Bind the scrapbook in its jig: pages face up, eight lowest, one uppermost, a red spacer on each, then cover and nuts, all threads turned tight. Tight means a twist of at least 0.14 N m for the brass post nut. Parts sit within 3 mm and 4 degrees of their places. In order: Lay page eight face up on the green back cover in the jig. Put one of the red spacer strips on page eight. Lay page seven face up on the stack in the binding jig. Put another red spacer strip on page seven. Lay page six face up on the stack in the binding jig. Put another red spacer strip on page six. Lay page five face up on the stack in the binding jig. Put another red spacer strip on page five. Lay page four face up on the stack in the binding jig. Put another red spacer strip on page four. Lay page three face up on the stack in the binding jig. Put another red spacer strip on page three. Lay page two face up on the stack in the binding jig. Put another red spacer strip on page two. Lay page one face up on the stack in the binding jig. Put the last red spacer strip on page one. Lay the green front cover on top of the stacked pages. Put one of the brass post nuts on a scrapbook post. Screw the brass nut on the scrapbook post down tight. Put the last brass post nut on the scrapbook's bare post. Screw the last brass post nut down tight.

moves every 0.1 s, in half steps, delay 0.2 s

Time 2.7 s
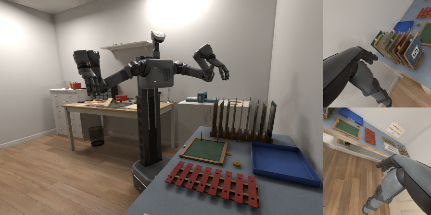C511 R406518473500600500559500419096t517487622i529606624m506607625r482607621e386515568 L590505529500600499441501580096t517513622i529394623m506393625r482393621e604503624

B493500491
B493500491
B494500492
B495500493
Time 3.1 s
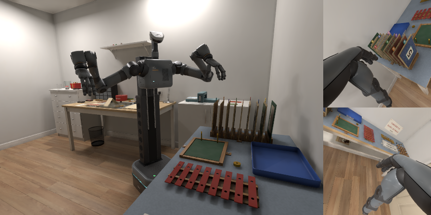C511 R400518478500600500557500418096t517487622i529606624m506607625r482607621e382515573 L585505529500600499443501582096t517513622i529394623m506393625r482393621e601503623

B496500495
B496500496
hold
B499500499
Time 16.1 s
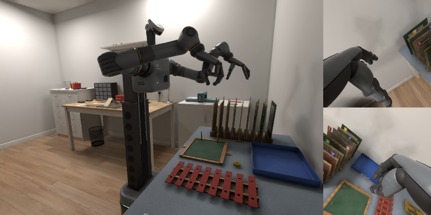C511 R560507436499600500589501454015t517531624i525563624m506563624r487540567e453486430 L624505525501600499411501546096t517513622i529394623m506393625r482393621e586505613

R575490554
R575488554
R572488553
R573488554
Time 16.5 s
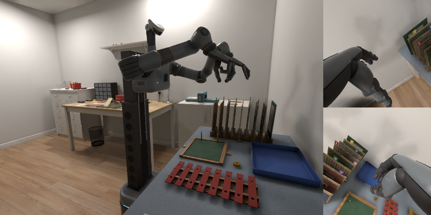C511 R576504447499600500589500454016t517531624i525563625m506563624r487540567e475491429 L624505525500600499411501546096t517513622i529394623m506393625r482393621e586505613

R574490552
R574490552
R572490553
R569490550
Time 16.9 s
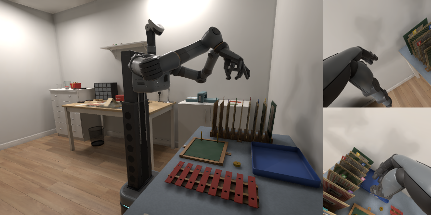C511 R592502458499600500589500454016t517531624i525563625m506563624r487540567e495491434 L624505525500600499411501546096t517513622i529394623m506393625r482393621e586505613

R557492540499498498500
R540494529
R522496516
R507498505
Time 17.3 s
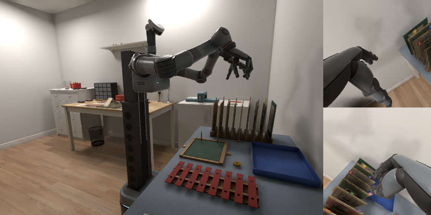C511 R605501467499600499589500455016t517531624i525563625m506563624r487540567e508489440 L624505525500600499411501546096t517513622i529394623m506393625r482393621e586505613

hold
hold
hold
R500504500 L500504500
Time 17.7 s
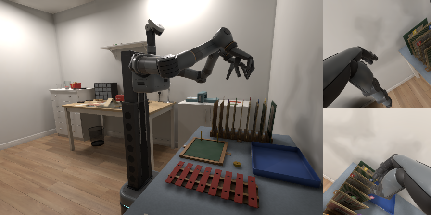C511 R606500468500600500589500455016t517531624i525563625m506563624r487540567e509489441 L624505525500600499411501546096t517513622i529394623m506393625r482393621e586505613

R500516500e499514498 L500516500e501514502
R500532500e499530498 L500532500e501530502
R500544500e500544500 L500544500e500544500
R502552499e497550499 L500552500e498548501
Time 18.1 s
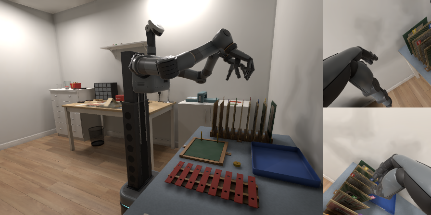C511 R606503468500600500589500455016t517531624i525563625m506563624r487540567e509490441 L624508525500600499411501546096t517513622i529394623m506393625r482393621e586506613

R500554500e497550499 L500554500e496548502
R498542501e497542499 L500544500e498542501
R498534501e500538500 L498536501e500538500
R500538500e500538500 L498538501e500538500
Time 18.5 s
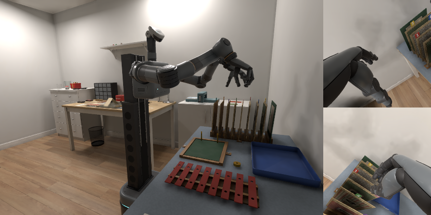C511 R606514467500600500589500455016t517531624i525563625m506563624r487540567e509501441 L624519525500600499411501546096t517513622i529394623m506393625r482393621e585516614

R500536500e500538500 L500534500e502536499
R500524500e503530501 L500522500e504530495
hold
hold
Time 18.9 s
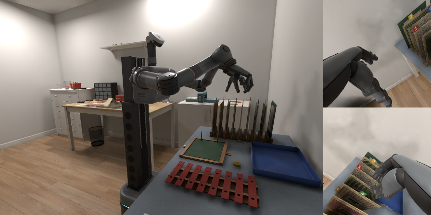C511 R606522468500600500589500455016t517531624i525563625m506563624r487540567e509510441 L624526525500600499411501546096t517513622i529394623m506393625r482393621e586526613

hold
hold
hold
R498500501 B501500500
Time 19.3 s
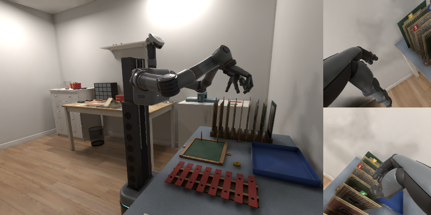C511 R606522468500600500589500455016t517531624i525563625m506563624r487540567e509510441 L624526525500600499411501546096t517513622i529394623m506393625r482393621e586526613

R493500504 B503500500
R488500506 B506500500
R488500506 B508500500
R492500502 B507500501
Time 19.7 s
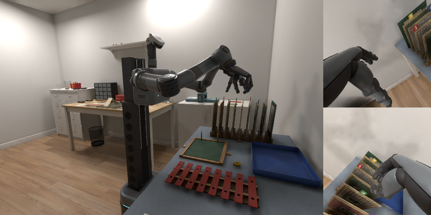C511 R605522468500600499589500455016t517531624i525563625m506563624r487540567e509511440 L625526524500600499411501546096t517513622i529394623m506393625r482393621e587526613

R496502502 L503502501
R497500504
hold
R497498499 L497498499
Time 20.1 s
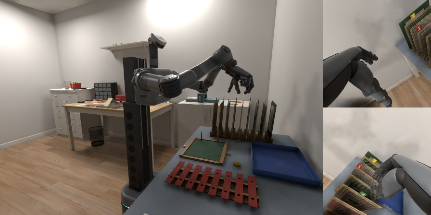C511 R606522468500600500589500455016t517531624i525563625m506563624r487540567e511511439 L627527524500600499411500546096t517513622i529394623m506393625r482393621e589526612

hold
hold
L499500498
R498498501
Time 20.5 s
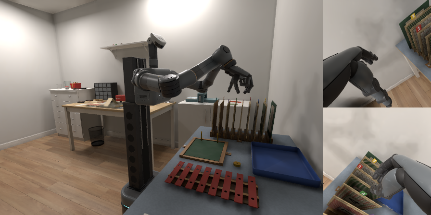C511 R606522468500600500589500455016t517531624i525563625m506563624r487540567e510511439 L627527524500600499411501546096t517513622i529394623m506393625r482393621e588526612

hold
hold
R500512496
R500522491
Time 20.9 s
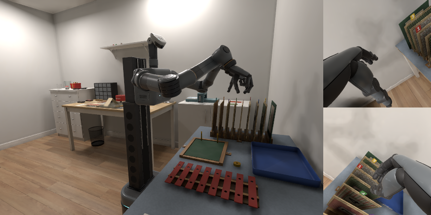C511 R606522468500600500589500455016t517531624i525563625m506563624r487540567e510511439 L627526523500600499411501546096t517513622i529394623m506393625r482393621e589526612

R501530488
R501534488
R500536491500502500500
R499534494t500503500i500498500m500498500
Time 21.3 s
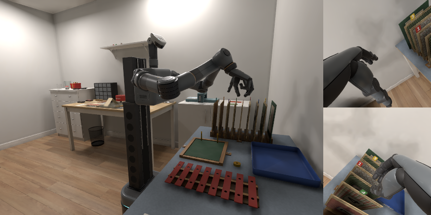C511 R606527466500600500589500455016t517531624i525563625m506563624r487540567e509513438 L627526523500600499411501546096t517513622i529394623m506393625r482393621e589526612

R499532498t500505500i500495500m500496500
R498528501t500505500m500496500
R497522504t500505500i500495500m500496500
R495516503t500505500i500495500m500496500
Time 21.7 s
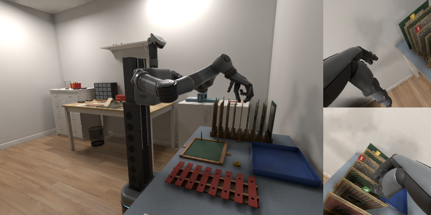C511 R606535465500600499589500455009t517535624i525559625m506560624r487540567e507517438 L627526523500600499411501546096t517513622i529394623m506393625r482393621e589526612

R494512501t500505500i500495500m500495500
Rt500500499m500495500
R500504500503500501500t501506498i500497499m500499499
R500502500t502516494i499493497m500495497r500500498
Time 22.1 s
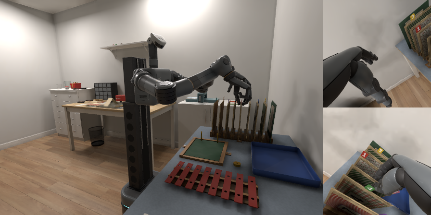C511 R605537465500600499589500455003t517537624i524556625m506556625r487540567e505519437 L627526523500600499411501546096t517513622i529394623m506393625r482393621e589526612

R499484494500500500500t503526490i499490496m500492495r500500497
R497464486t503526489i499488495m500490495
R490444472i499487494m500489494r500500497
R482438456i499486494r500500497
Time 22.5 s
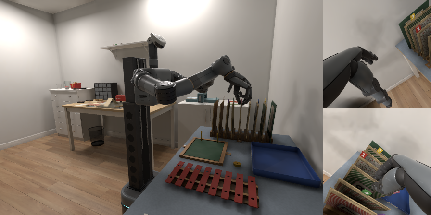C511 R605535464500600500589500455000t516540623i524555625m506556624r487540564e505518437 L627527523500600499411501546096t517513622i529394623m506393625r482393621e589526612

R472438438r500500497e468466478
R462444423t504525489r500500497
R457458412
R454476407r500501497
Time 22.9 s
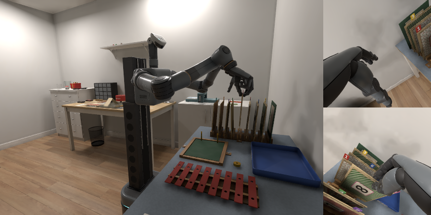C511 R599521451500600500589500455000t516540623i524555625m506555624r487540561e499511433 L627527523500600499411501546096t517513622i529394623m506393625r482393621e589526612

R451494410504504503500
R449504418508508503500
R445514434514514506500r500501499
R441520447520518508500
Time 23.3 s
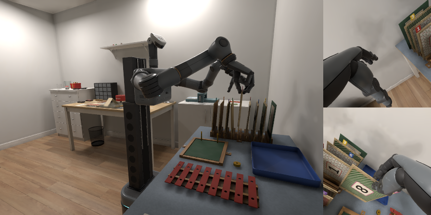C511 R588519432499600503588502452000t516540623i524555625m506555624r487541558e486510429 L627526523500600499411501546096t517513622i529394623m506393625r482393621e589526612

R441520456525522509500
R441516461528524510500
R443510464530526509500e455490496
R445506463530526509500
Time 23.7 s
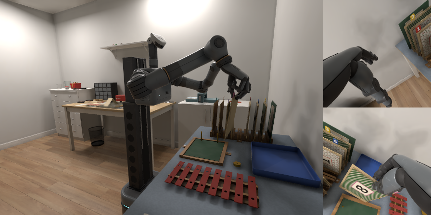C511 R576523423495598521579517441000t516540623i524555625m506555624r487542557e475510427 L627526523500600499411501546096t517513622i529394623m506393625r482393621e589526612

R446510465528526510500
R447518467528524510500
R449522466528524510500
R449526466530526509500
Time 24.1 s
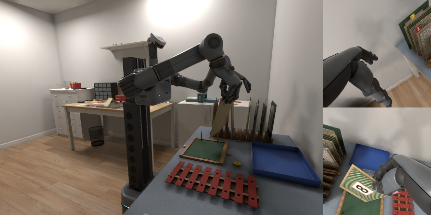C511 R564525416495590543565535433000t516540623i524555625m506555624r487542557e467509427 L627526523500600499411501546096t517513622i529394623m506393625r482393621e589526612

R452530468530526509500
R453530470528524510500
R456530471528524510500
R457532473528524510500
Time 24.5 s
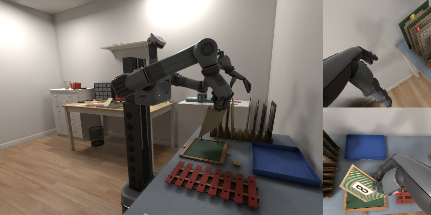C511 R553531410500579562549554432000t516540623i524555625m506555624r487542557e460509428 L627526523500600499411501546096t517513622i529394623m506393625r482393621e589526612

R458536475528526510500
R458538475528526510500
R460540475530524509500
R464540478529524508500
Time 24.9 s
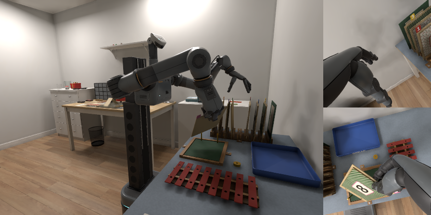C511 R544538405508564577532571437000t516540623i524555625m506555624r487542557e455510428 L627526523500600499411501546096t517513622i529394623m506393625r482393621e589526612

R466542482528524510500
R467544483528524510500
R471544483528524510500
R472546485528526510500
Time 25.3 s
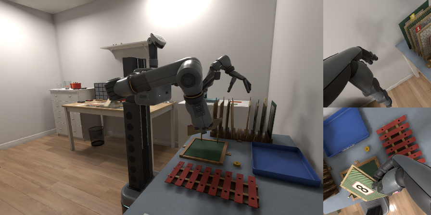C511 R537546401519547586517585450000t516540623i524555625m506555624r487542557e452513429 L627526523500600499411501546096t517513622i529394623m506393625r482393621e589526612

R476544488530524509500
R477542490529524508500
R482538491527524509500
R486532494525522509500
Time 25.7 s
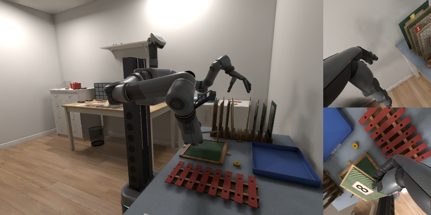C511 R532555398533529590503595468000t516540623i524555625m506555624r487542557e452517430 L627526523500600499411501546096t517513622i529394623m506393625r482393621e589526612

R492524497519516506500
R495516498511510503500
R497506499505506502500
Rt505524489r500501499
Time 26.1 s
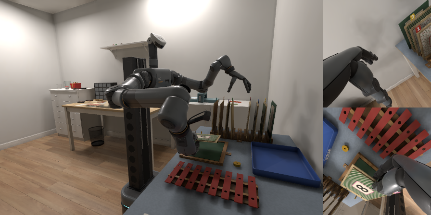C511 R530560397544518588496598482000t516540623i524555625m506555624r487542557e452520430 L627526523500600499411501546096t517513622i529394623m506393625r482393621e589526612

hold
hold
R506496512503500501500
R516492526505502502500
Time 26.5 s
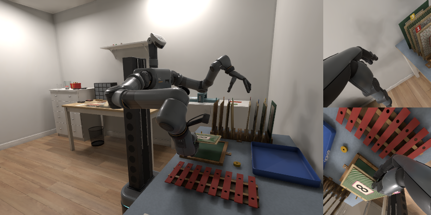C511 R530561397545518588495598483000t517540623i524555625m506555624r486543556e452521431 L627526523500600499411501546096t517513622i529394623m506393625r482393621e589526612

R521492536505502502500
R524494542504502503500
R521498536
R516504530e489492501
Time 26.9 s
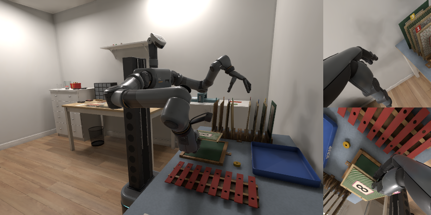C511 R535559404546516588493599486000t517540623i524555625m506555624r486543556e450521431 L627526523500600499411501546096t517513622i529394623m506393625r482393621e589526612

R508506520e490496503
R504506512e495502503
Re498500501
hold
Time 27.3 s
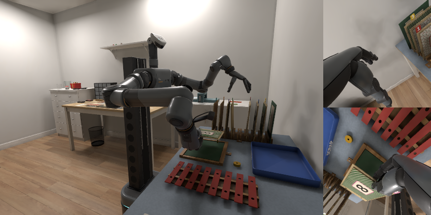C511 R537560409546516588493599486000t517540623i524555625m506555624r486543556e448520431 L627526523500600499411501546096t517513622i529394623m506393625r482393621e589526612

hold
hold
R501502502501500497500
R501504502
R500506500501502497500
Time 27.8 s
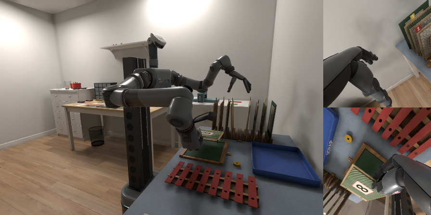C511 R537560409546516588493599486000t517540623i524555625m506555624r486543556e448520431 L627526523500600499411501546096t517513622i529394623m506393625r482393621e589526612

R502504499
R500506500499500498500
R500510500
R500514500
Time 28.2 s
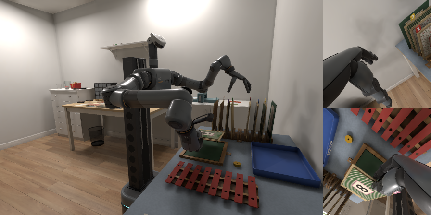C511 R537562409547514587495599486000t517540623i524555625m506555624r486543556e448521432 L627526523500600499411501546096t517513622i529394623m506393625r482393621e589526612

R500516500
R499520503498500501500
R499524503496500502500
R501528502495500503500
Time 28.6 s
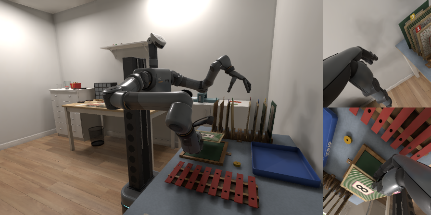C511 R537564409546515587495599486000t517540623i524555625m506555624r486543556e448522432 L627526523500600499411501546096t517513622i529394623m506393625r482393621e589526612

R501528502493500504500
R501522502
R501514502496502502500
R501506502
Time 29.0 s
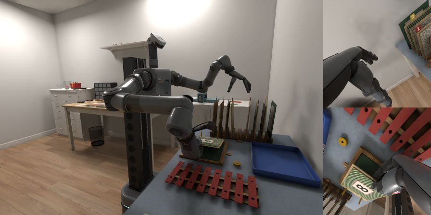C511 R538571409546519587493598482000t517540623i524555625m506555624r486543556e448524432 L627526523500600499411501546096t517513622i529394623m506393625r482393621e589526612

hold
hold
hold
R501498502493498504500t502512496i499492497m500495498
